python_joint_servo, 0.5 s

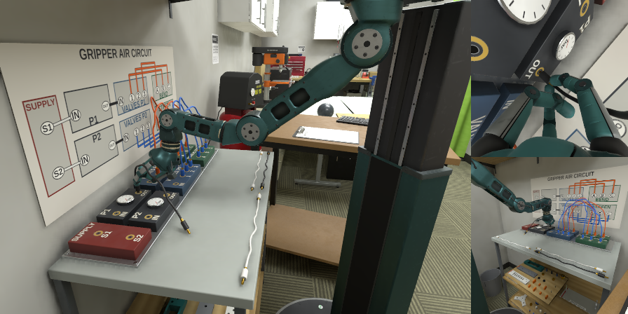R joints 35 43 56 7 -94 -21, 629 -309 936, 73 -11 -68, 65 -21 73, 17, tips 0 29 105, 8 5 150, -10 6 150. Torso joints 727. Base. Camera 588 579 1350, -29 -89 -36, -95 31 0
arm.servo_j([0.611, 0.754, 0.977, 0.124, -1.648, -0.370])
arm.gripper.move(0.017)
arm.move_thumb(0.000, 0.029, 0.105)
arm.move_index(0.008, 0.005, 0.150)
arm.move_middle(-0.010, 0.006, 0.150)
torso.move(0.727)
base.move(0.000, 0.000, 0.000)

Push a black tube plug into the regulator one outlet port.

arm.servo_j([0.610, 0.773, 0.860, 0.121, -1.566, -0.379])
arm.gripper.move(0.002)
arm.move_index(-0.005, -0.002, 0.142)
arm.move_middle(0.004, -0.002, 0.141)
